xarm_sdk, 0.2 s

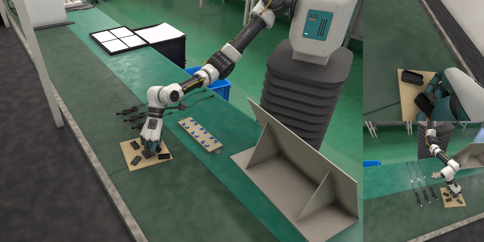R 590 -413 -1, 3 2 -100, 96 29 4, 19, tips 17 23 106, 17 71 107, 6 43 74, -10 41 66, -21 39 59. Base. Camera 1271 106 810, -68 -40 -61, -50 86 -1
arm.set_servo_cartesian([589.6, -413.2, -0.7, 178.0, -0.3, 106.9])
arm.set_gripper_position(170)
arm.move_thumb(16.7, 22.9, 105.5)
arm.move_index(16.8, 70.7, 107.5)
arm.move_middle(6.3, 43.4, 73.9)
arm.move_ring(-9.6, 40.5, 66.0)
arm.move_little(-21.2, 38.9, 59.5)
base.move(0.0, 0.0, 0.0)

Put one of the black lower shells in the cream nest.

arm.set_servo_cartesian([589.2, -412.7, -4.1, 177.9, -0.5, 106.9])
arm.set_gripper_position(125)
arm.move_thumb(17.6, 26.9, 106.5)
arm.move_index(17.8, 65.7, 107.4)
arm.move_middle(6.3, 43.4, 74.0)
arm.move_little(-21.0, 39.0, 59.5)
base.move(0.1, 0.1, 0.0)
